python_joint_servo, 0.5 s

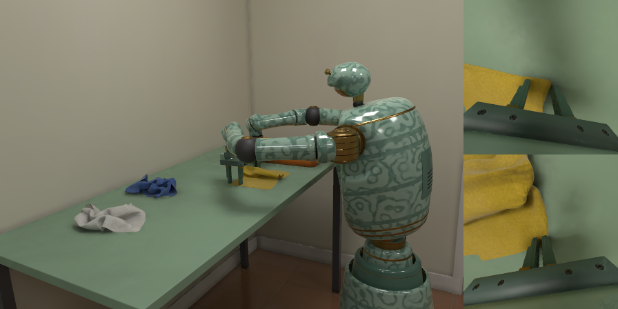R joints 105 16 -93 68 125 -107 -8, 617 -94 14, 0 -1 -100, 100 7 0, 8. L joints 102 25 -87 78 123 -112 2, 600 133 15, 0 0 -100, 100 3 0, 42. Torso joints 204. Base. Camera -294 1541 548, 52 -82 -24, -85 -53 -5
right.servo_j([1.838, 0.285, -1.624, 1.195, 2.189, -1.863, -0.136])
right.gripper.move(0.008)
left.servo_j([1.773, 0.434, -1.511, 1.370, 2.154, -1.953, 0.030])
left.gripper.move(0.042)
torso.move(0.204)
base.move(0.000, 0.000, 0.000)

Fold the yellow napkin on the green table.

right.servo_j([1.834, 0.283, -1.625, 1.191, 2.184, -1.859, -0.139])
right.gripper.move(0.006)
left.servo_j([1.764, 0.432, -1.510, 1.363, 2.146, -1.947, 0.021])
left.gripper.move(0.037)
